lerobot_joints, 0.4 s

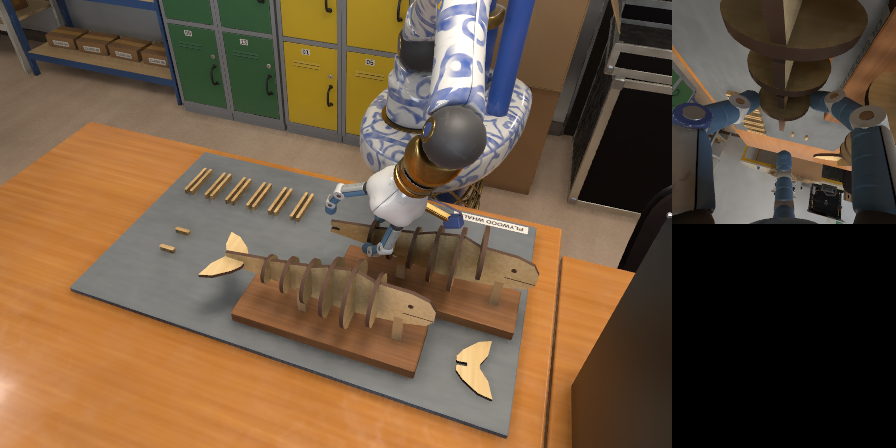R joints -34 39 -9 79 -18 81 45, 515 134 136, -9 -49 -87, 97 -22 2, 70, tips 0 -33 147, 28 19 149, -53 31 147. Torso joints 407. Base. Camera 1045 424 686, -62 -41 -67, -55 84 -1
{"j1.pos": -33.8, "j2.pos": 39.3, "j3.pos": -8.7, "j4.pos": 79.4, "j5.pos": -18.3, "j6.pos": 80.7, "j7.pos": 45.4, "grip.pos": 49, "thumb_x.pos": 0.0, "thumb_y.pos": -33.1, "thumb_z.pos": 146.8, "index_x.pos": 28.1, "index_y.pos": 18.8, "index_z.pos": 148.7, "middle_x.pos": -53.1, "middle_y.pos": 30.8, "middle_z.pos": 146.7, "t1.pos": 406.8, "forward.pos": 0.0, "left.pos": 0.0, "turn_left.pos": 0.0}

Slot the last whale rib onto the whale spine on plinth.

{"j1.pos": -34.1, "j2.pos": 40.2, "j3.pos": -8.8, "j4.pos": 79.5, "j5.pos": -18.5, "j6.pos": 80.3, "j7.pos": 45.9, "grip.pos": 38, "thumb_x.pos": 0.0, "thumb_y.pos": -29.2, "thumb_z.pos": 145.8, "index_x.pos": 24.0, "index_y.pos": 14.0, "index_z.pos": 147.7, "middle_x.pos": -53.1, "middle_y.pos": 30.3, "middle_z.pos": 146.5, "t1.pos": 406.9, "forward.pos": 0.0, "left.pos": -0.1, "turn_left.pos": 0.0}
